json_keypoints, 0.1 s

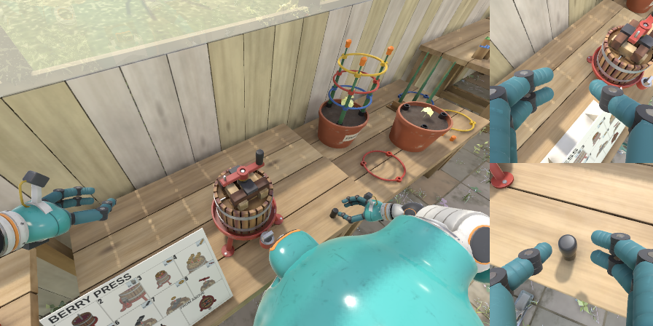R 239 -398 80, 71 28 -64, 37 -93 1, 40, tips 0 -29 146, 12 28 147, -12 28 146. L 446 303 493, 50 -59 -64, -77 -64 -1, 37, tips 0 28 145, 12 -26 146, -12 -26 146. Base. Camera 58 182 905, 55 -35 -75, -55 -84 -1
{"right": {"points": [153.1, -431.3, 157.4, 227.6, -370.0, 80.0, 249.8, -426.3, 80.4], "thumb": [0.0, -29.3, 145.7], "index": [11.5, 28.4, 146.9], "middle": [-11.5, 28.2, 146.4]}, "left": {"points": [386.7, 373.9, 569.5, 424.4, 285.2, 492.6, 468.1, 321.8, 493.0], "thumb": [0.0, 27.6, 145.1], "index": [11.5, -26.5, 146.4], "middle": [-11.5, -26.5, 146.4]}, "base": [0.0, 0.0, 0.000]}

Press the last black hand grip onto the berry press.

{"right": {"points": [157.0, -424.2, 140.5, 231.5, -362.9, 63.0, 253.8, -419.3, 63.4], "thumb": [0.0, -29.4, 145.6], "index": [11.5, 28.5, 146.8], "middle": [-11.5, 28.3, 146.4]}, "left": {"points": [386.8, 373.9, 569.5, 424.5, 285.2, 492.5, 468.3, 321.7, 492.9], "thumb": [0.0, 27.7, 145.1], "index": [11.5, -26.6, 146.3], "middle": [-11.5, -26.6, 146.3]}}
